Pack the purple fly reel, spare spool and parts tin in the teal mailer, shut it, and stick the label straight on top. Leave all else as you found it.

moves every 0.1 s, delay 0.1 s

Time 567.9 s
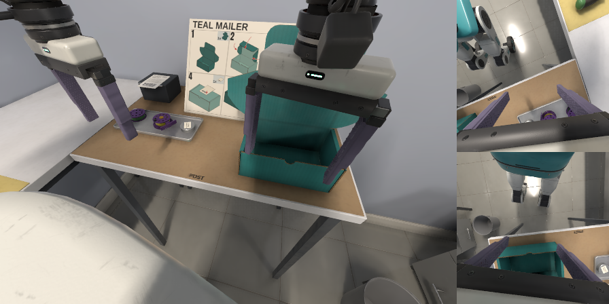C545 R525560303500600500413500549128e585505259 L433561331500600500413500549128e381500278 E529545

hold
R500497500 L500497500
R500491500e500491500 L500491500e500491500
R500483500e500482500 L500483500e500482500
R500477500e500478500 L500477500e500478500
R500475500e499478500 L500475500e501478500
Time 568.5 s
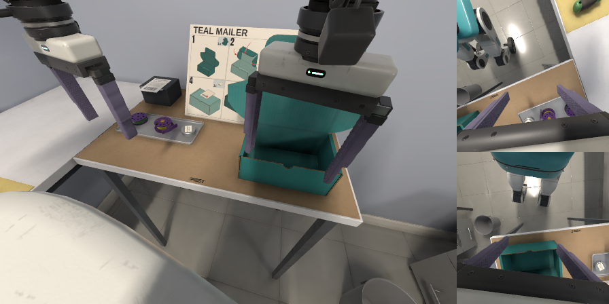C545 R525559303500600500413500549128e584506259 L433560332500600500413500549128e381501278 E529545

R500478500e499479500 L500478500e500479500
R500479500e500479500 L500479500e500480500
R500480500e500480500 L500480500e500480500
R500484500e501482500 L500484500e499481500
R500493500e502489501 L500492500e499488500
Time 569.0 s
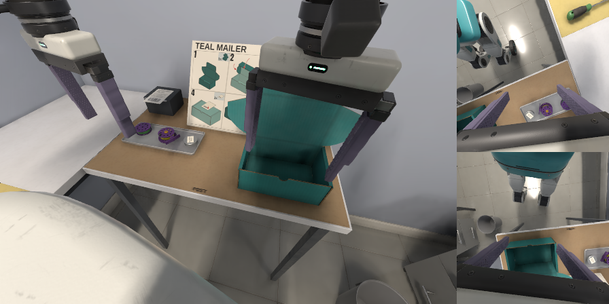C545 R525558303500600500413500549128e584506259 L433560331500600500413500549128e381501278 E529545

L500499500
L500501500
R500499500
hold
hold
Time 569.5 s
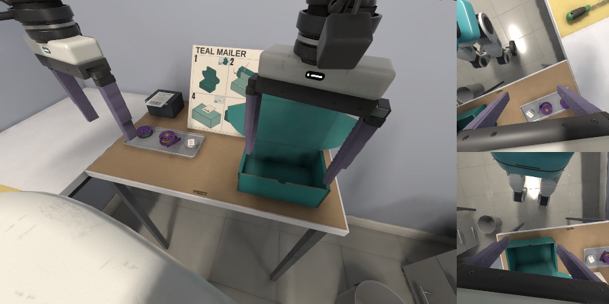C545 R525560303500600500413500549128e585505259 L433561331500600500413500549128e380500278 E529545

B500500508
B499500524
R499500500 B498500541
L498500499 B497500552
B497500553
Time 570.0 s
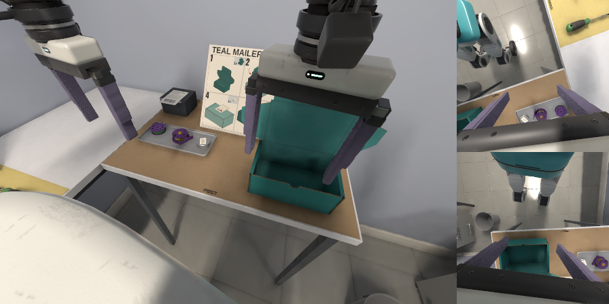C545 R525560303500600500413500549128e586505257 L433561331500600500413500549128e382500280 E529545

B497500544
B498500528
hold
L502500501
hold
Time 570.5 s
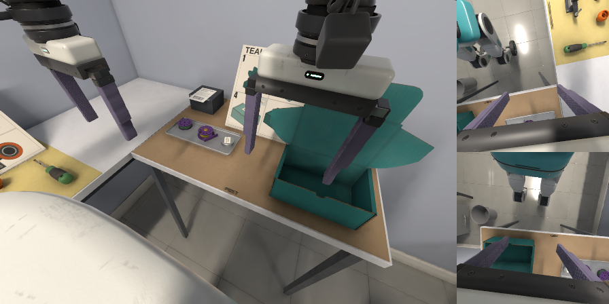C545 R525560303500600500413500549128e584505259 L433561331500600500413500549128e380500278 E529545

hold
hold
E496499
E477496
E451491
E430487
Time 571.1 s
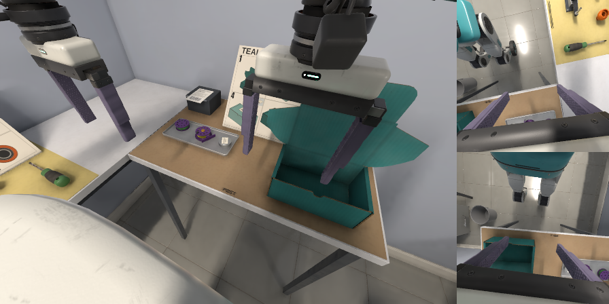C545 R524560303500600500412500548128e584505260 L432561331500600500412500548128e380500277 E529545

E430487
E450491
hold
hold
hold
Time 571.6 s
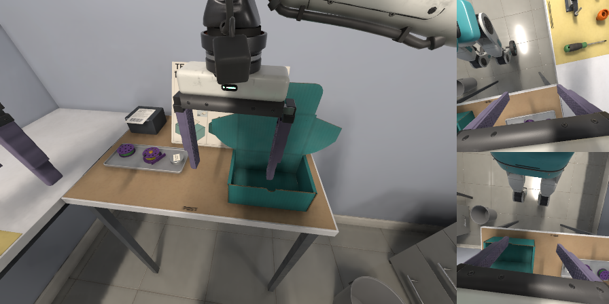C542 R500561307500600500402500518128e571507285 L404562304500600500402500518128e372501236 E510541

hold
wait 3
L500500501
L501502503501501499500
L502504506503502498500
L503506509505503497500
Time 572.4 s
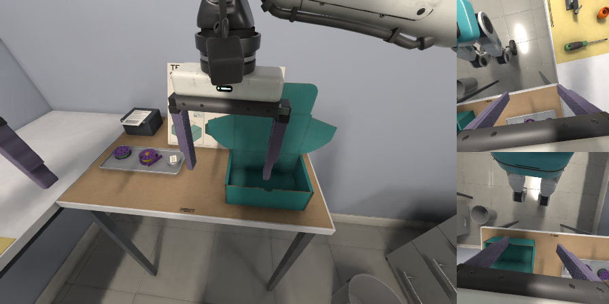C542 R499561307500600500401500517128e570507285 L404563304501600501402501518128e372502235 E510541

L505507512506504495500e495510498
L506508515507505494500e495511498
L508509519509506494500
L510510523511508493500
L514510526512509493500
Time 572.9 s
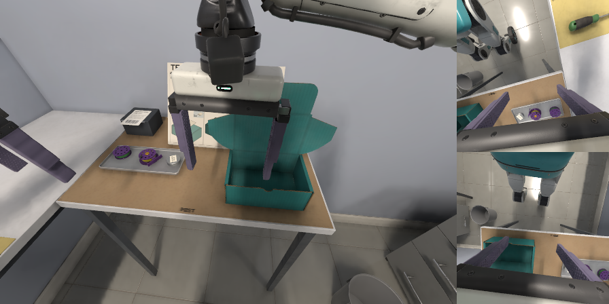C542 R499561307500600500401500517128e570507285 L407567312512598515404508528128e368508234 E510541

L518509529514510493500
L522507531516512492500e492525505
L527504533518513492500e492527506
L533501535520514492500e494527510
L539497536521516493500e495526514
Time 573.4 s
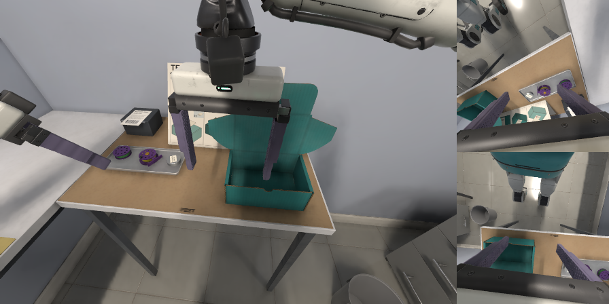C542 R499561307500600500401500517128e571507285 L420571329532587538415509551128e364521237 E510541

L545492535523517493500e497526518
L549486534526519495500e499522520
L545481533533521501500e499517516
L532479530540521510500e499511508
L520475524545520518500e500504501
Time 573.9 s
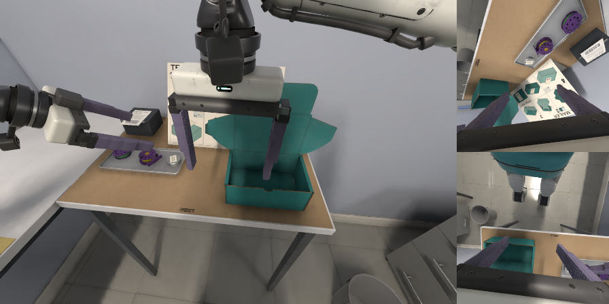C542 R499561307500600500401500517128e570507285 L444565348554559560440477577128e363535248 E510541

L518471516548520523500e499501497
L522465508551520524500e498502496
L525454504550518520500e499503500
L523439506546514511500e501504507
L521429505541511502500
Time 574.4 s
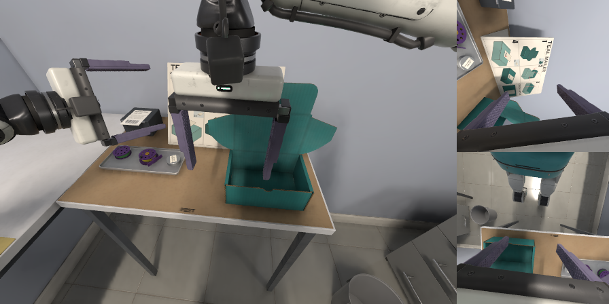C542 R499561307500600500401500517128e570507285 L456544355564516575488406531128e363537248 E510541

L521429497537512498500
L523434484535514499500
L524445474533517501500
L525460466531518504500
L525475461530519506500
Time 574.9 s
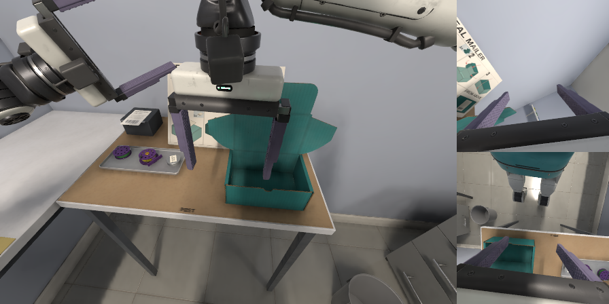C542 R499561307500600500401500517128e570507285 L468511349580474554489405471128e365540257 E510541

L525490456529520510500
L527504453532520515500
L529517451536520518500
L527530452538520520500
L520541458538520523500e512495525
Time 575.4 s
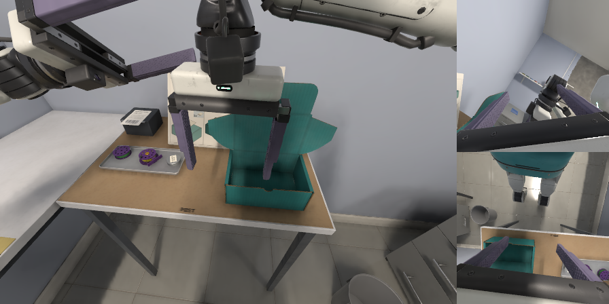C542 R499561307500600500401500517128e570506285 L484510322598482497487441420128e369541268 E510541

Re500499500 L511549467536520525500e513488524
L502554478534519526500e514485522
L493554489531518526500e514483520
L485551498528517527500e514481518
L477546506525515528500e514480516
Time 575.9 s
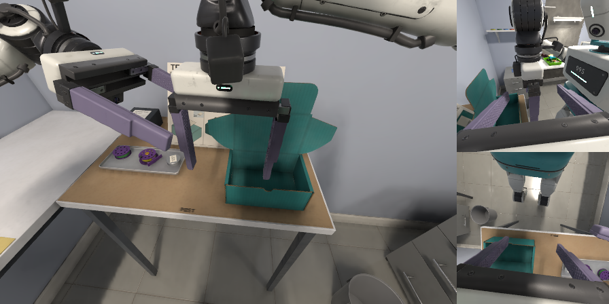C542 R499561307500600500401500517128e570506285 L486538309586541469469491405128e376535280 E510541

L471540513523513528500e513479513
L467532518520511527500e512481511
L464523521518509526500e511481508
L463515522516507524500e510482506
L464508521513505523500e510482505
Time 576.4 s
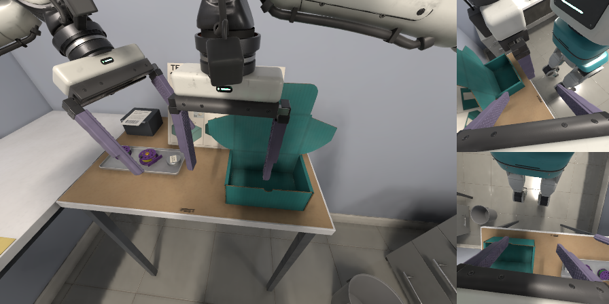C542 R499561307500600500401500517128e570506285 L471556316550584477450507414128e382525287 E510541

L466503519511504521500e510482504
L468499518510503519500e508484502
L472496515508502516500e506487501
L477494512506501514500e506489501
L481494510505500511500e505491501
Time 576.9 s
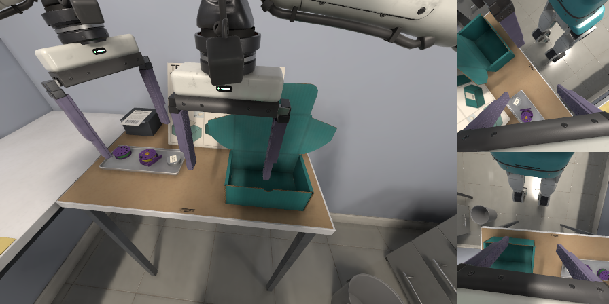C542 R499561307500600500401500517128e570506285 L451556327511599495441503419128e387516288 E510541

L486495507504500508500e503493500
L491496504503500505500
L496498501501500503500
hold
hold
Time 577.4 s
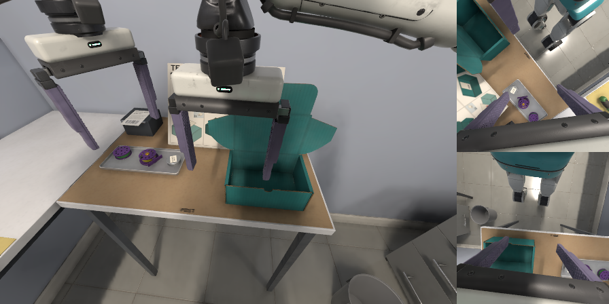C542 R499561307500600500401500517128e570507285 L445554330500600500441500419128e388513288 E510541

R511499501500503500460 L498504504500501500462
R524498501500505500460 L496509509501502501500
R537498502500508500460 L494514514501502501500
R546497503500511500500 L492517517501503501500
R551497503499513500460 L491518519502504502500
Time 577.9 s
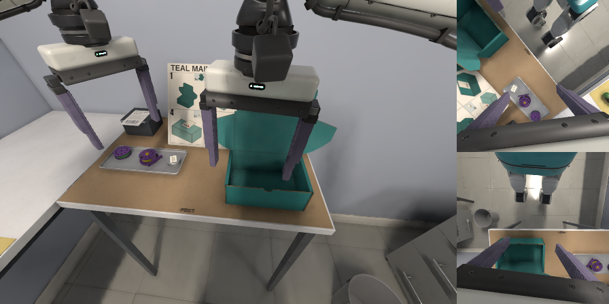C542 R512560308500600501404499526111e579507283 L443559335499600501439500421113e388515289 E510541

R551497503499514500460 L491518519502504502500
R551497503500514499460 L491518519502503502500
R551497503500514499468e534502478 L491518519502503502500
R550497503499515499500e531502477 L491518519502504502500
R551497503499515499500e529504477 L491518519503504502500
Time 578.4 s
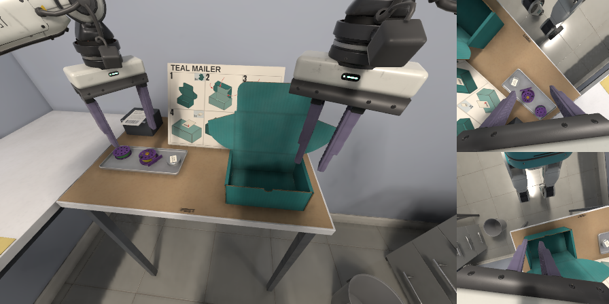C542 R540558309499600500414499551030e602509273 L438569345495600504433500425090e389519291 E510541

R551497503500515499500e527500474 L491518519503504502500
R550496503500515499500e524497472 L491518519502504502500
R550496503500515500500e521501475 L492519518502504502500
R551497504500514500500e519505478 L492520518503504502500
R551497504500514499500 L493521517502504502500
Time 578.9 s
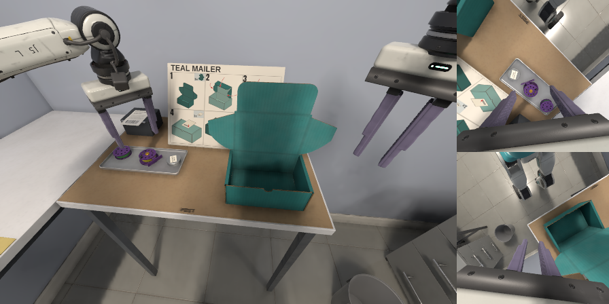C542 R569557311499600500433499574030e616510259 L433580356492599509428500431090e390523293 E510541

R550496503500514499500 L493521515502504502500
R550497503500513499500e510499480 L493523512502504502500
R549497503500512499500e508497482 L494523510502503501500
R542496502500510499500e506501488 L496521508502502501500
R534498502500508499500e504502493 L497517505502502501500
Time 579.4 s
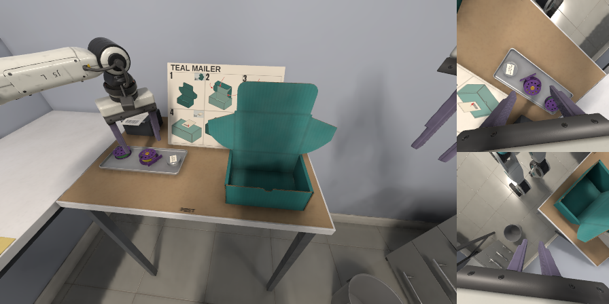C542 R596555313499600500453500588030e624512248 L429592363490599512423500436090e391527295 E510541

R521499502500505499500 L498511502
R510499501500503499500 L499505501
R504500500
hold
hold
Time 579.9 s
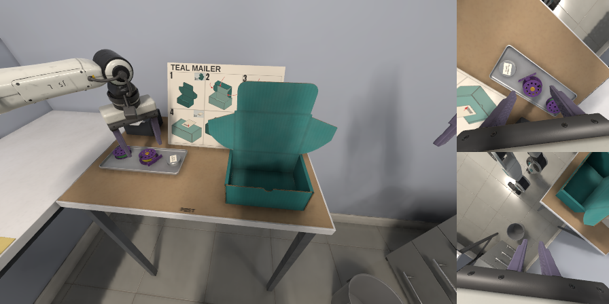C542 R605554313500600500460500591030e625513246 L429596364489598514422500437090e390529295 E510541

hold
L500503500
L500508501
L499514502
L498517503
L497518502
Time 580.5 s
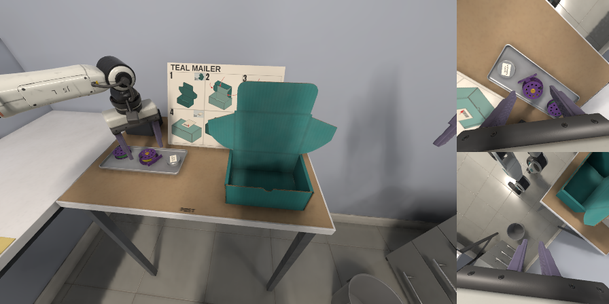C542 R605554313500600500459500591030e625513246 L429599365489598514422500437090e390530296 E510541

L498516502e501501501
L499511501e501500501
L500505501
hold
hold
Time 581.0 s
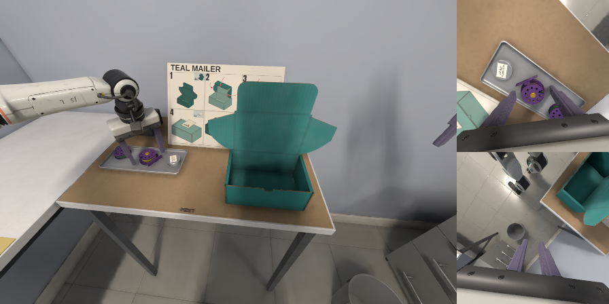C542 R605554313500600500459500591030e625513246 L428607366489598514422500437090e391532296 E510541

hold
L500500500500501500462
hold
hold
hold
hold
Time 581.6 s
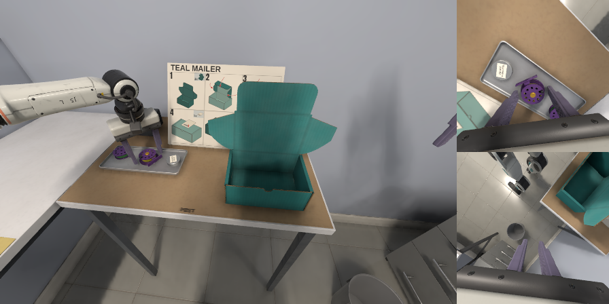C542 R605554313500600500459500591030e625513246 L428607366489598514422500438067e391532296 E510541

hold
L500500500500500500493
hold
L500495500
L500487500
L507478496500501500500
L519472489500505500500
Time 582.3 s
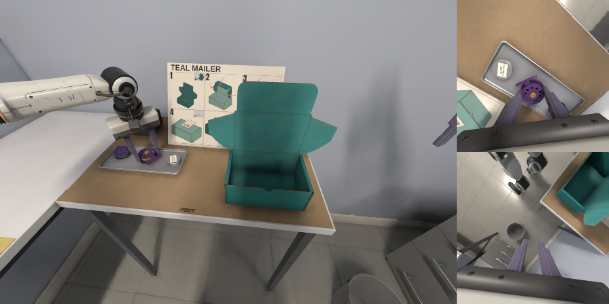C542 R605554313500600500459500591030e625513246 L428604366489598514422500438056e390531296 E510541

L530473483500508501500
L538478479499510501500
L542483478499511500500
L543484478499512499500
L543485478499512500500e515489508
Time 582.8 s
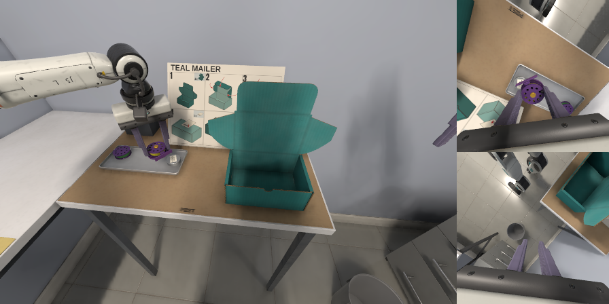C542 R605554313500600500459500591030e625513246 L445591356491598515413500450056e393526297 E510541

L545486478500513500500e518487509
L546487479500513500500
L546487481499513499500
L547489483499513499500
L548490486500513500500
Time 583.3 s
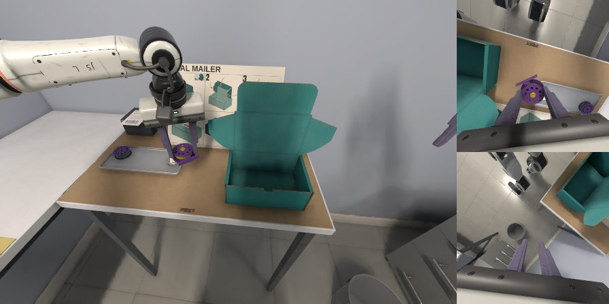C542 R605554313500600500459500591030e625513246 L470584344495598517404499473056e405520303 E510541

L549491489500513500500
L550492491500512499500
L550495493500512499500e539494508
L550497496500511499500e541495506
L546501499500510499500e539500505
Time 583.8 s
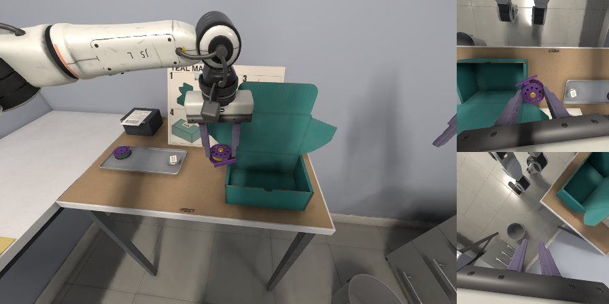C542 R605554313500600500459500591030e625513246 L497579338499599517400499497056e425517309 E510541

L538505500500508500500e533503503
L526507501501506500500
L512506502501503499500
L503504502
L500502501
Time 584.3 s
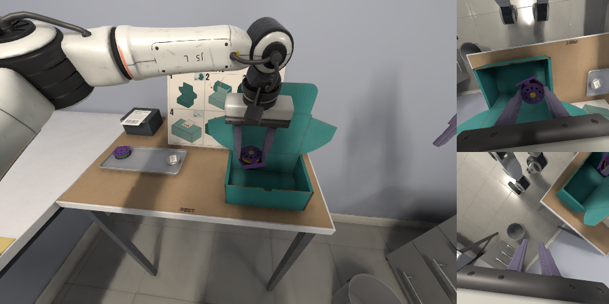C542 R605554313500600500459500591030e625513246 L515581338501599517401499511056e441518311 E510541

hold
hold
hold
L500508502
L500518504
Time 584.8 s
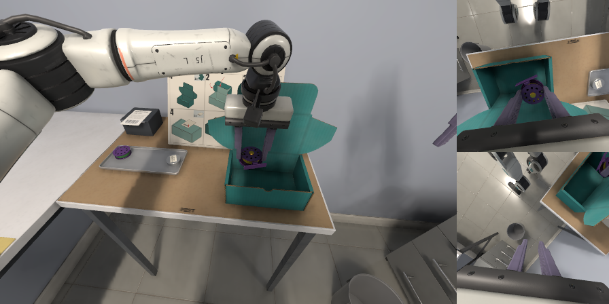C542 R605554313500600500459500591030e625513246 L515582339502599517401500511056e441518311 E510541

L500528505
L500535506
L500536506
L501533506
L501526505
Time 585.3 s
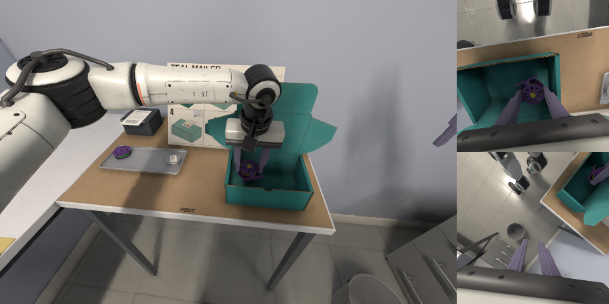C542 R605554313500600500459500591030e625513246 L515597341501599517401500510056e441526313 E510541

L501518503
L500511502
L500506501
hold
L500500500
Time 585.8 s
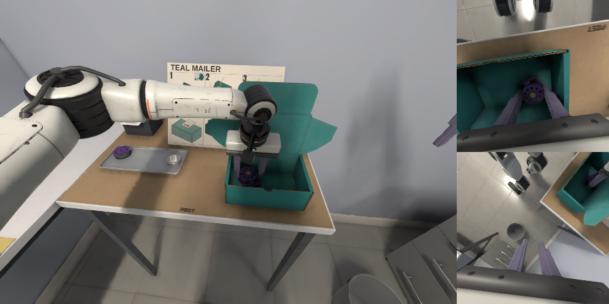C542 R605554313500600500459500591030e625513246 L515607343502598517401500510056e442531313 E510541

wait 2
L500500500500501500511
hold
L500500500500500500500
hold
L500496499
L500490498
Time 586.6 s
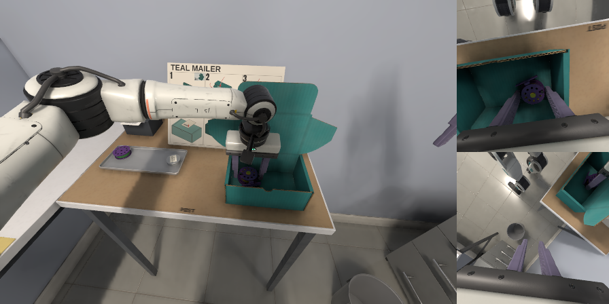C542 R605554313500600500459500591030e625513246 L515607343502598517401500511067e442531313 E510541

L500478496
L499466494
L494459493500499500500
L487458494500498500500
L474467497500496501500
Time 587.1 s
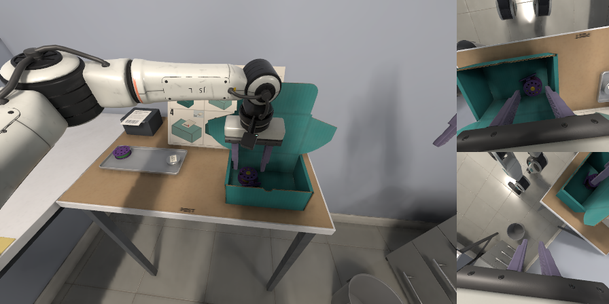C542 R605554313500600500459500591030e625513246 L514593341502598518401500510067e440524312 E510541

L459482502499494501500e465488494
L450492505499492500500
L447497507500491500500
L447500508500491501500
L448501509499491501500
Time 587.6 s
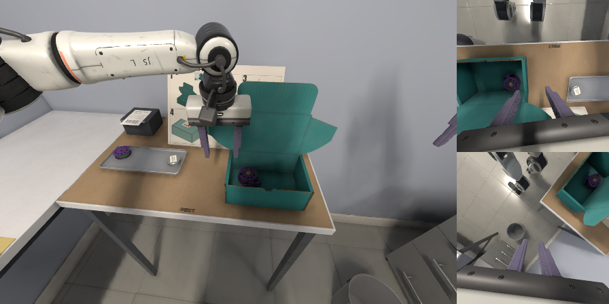C542 R605554313500600500459500591030e625513246 L492583342500598518400500498067e420519308 E510541

L448502510499491500500
L448503511500491500500
L448505512500490501500
L449506514500490501500e473504484
L450507515500490501500
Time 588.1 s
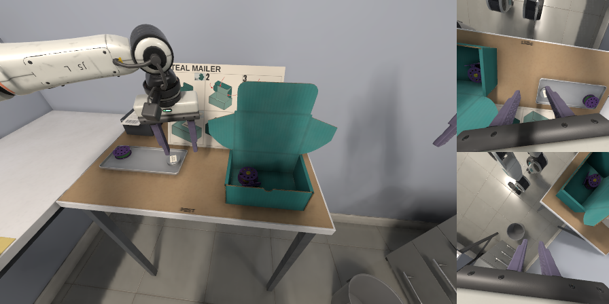C542 R605554313500600500459500591030e625513246 L463584348497598517402500480067e399523300 E510541

L450507516500490500500
L450508517500491500500
L451509518500491501500
L452510518500490501500
L452511519500490501500
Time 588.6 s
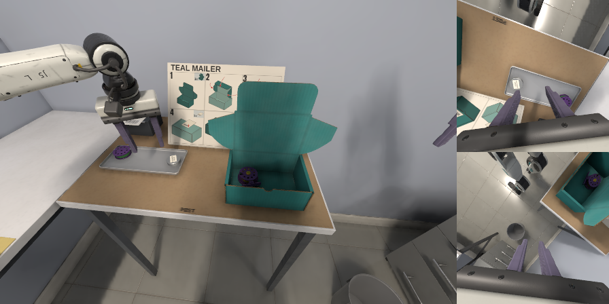C542 R605554313500600500459500591030e625513246 L435588357494599516407500463067e387527292 E510541

L452511520501491500500e492504493
L453512520501492500500e495503496
L458513518500493501500
L467514515500494501500
L478512511501496500500
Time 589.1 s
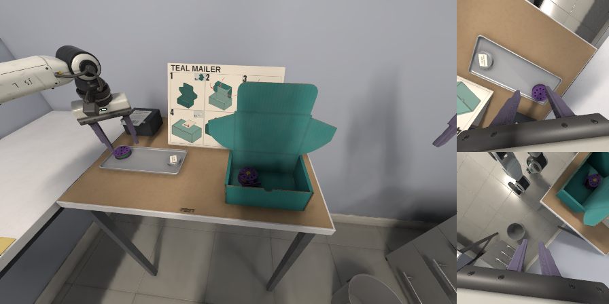C542 R605554313500600500459500591030e625513246 L409595367491599514415500448067e384530289 E510541

L489508506
L496504502501499501500
hold
hold
hold
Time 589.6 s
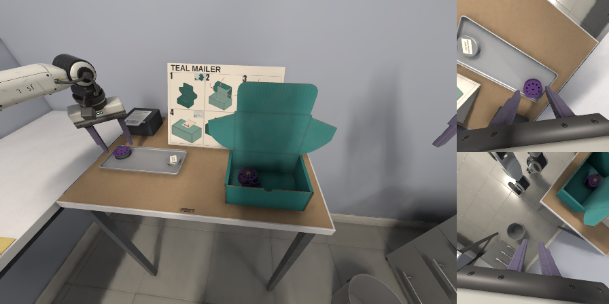C542 R605554313500600500459500591030e625513246 L403599370490598515417500444067e384532290 E510541

L499502500500500500514
L499505501
L499510502
L499513502
L498513502
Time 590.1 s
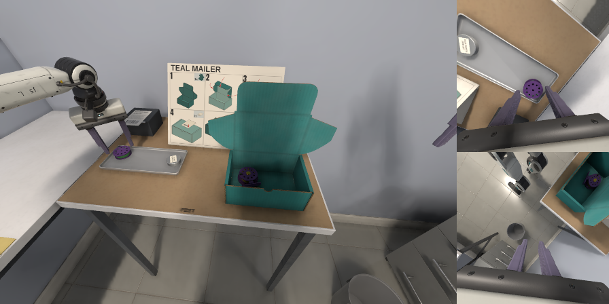C542 R605554313500600500459500591030e625513246 L402602371490598515417500444075e384533290 E510541

L498511502
L499508501
L500504500
hold
hold
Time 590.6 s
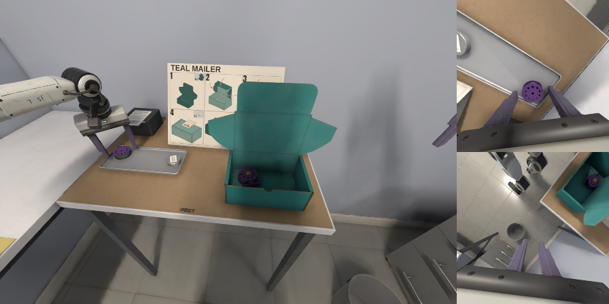C542 R605554313500600500459500591030e625513246 L402607371490598515417500444081e384535291 E510541

L500500500500500500471
hold
hold
hold
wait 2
L500499500
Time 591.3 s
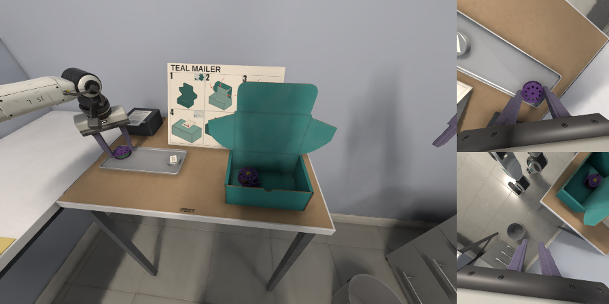C542 R605554313500600500459500591030e625513246 L402607371490598515417500444056e384535290 E510541

L500491500500500500493
L503482499500501500500
R500500500 L514477494500502500500
L528476488499504500504
L538479483499506500500
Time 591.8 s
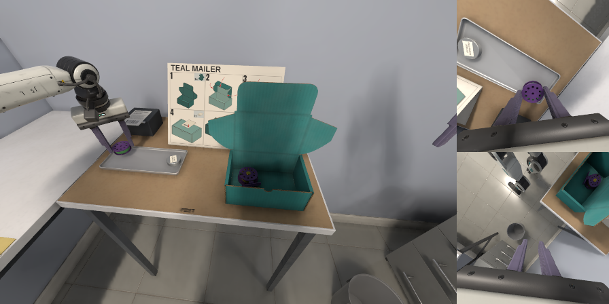C542 R605554313500600500459500591030e625513246 L406599369490598515416500446056e384532290 E510541

L544484481500506500500e502490500
L545487480500506500500
L546489480499507499500
L547490481499507499500
L547489481499507500500
